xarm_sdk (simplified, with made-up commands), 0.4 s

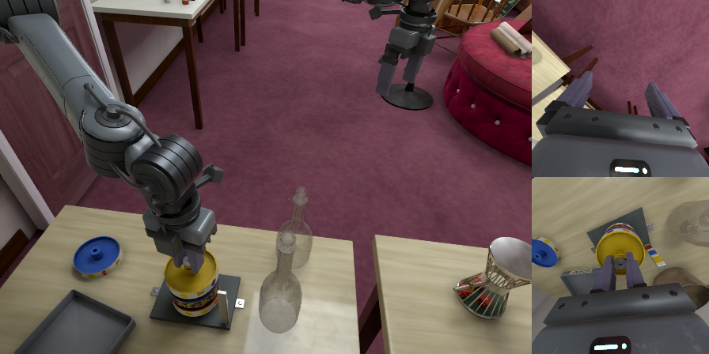R 490 -212 133, 0 0 -100, 86 52 0, 22. L 461 362 274, 0 0 -100, 0 100 0, 94. Base. Camera 811 -326 627, -55 48 -68, 64 77 3
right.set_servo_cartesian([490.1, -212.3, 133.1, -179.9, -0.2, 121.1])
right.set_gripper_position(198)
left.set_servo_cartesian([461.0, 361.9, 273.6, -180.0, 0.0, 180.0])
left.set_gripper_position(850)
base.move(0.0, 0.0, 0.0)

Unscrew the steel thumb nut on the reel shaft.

right.set_servo_cartesian([490.0, -212.2, 134.0, -179.9, -0.2, 172.0])
right.set_gripper_position(114)
left.set_servo_cartesian([460.8, 362.1, 273.6, -180.0, 0.0, 180.0])
base.move(0.0, 0.1, 0.0)
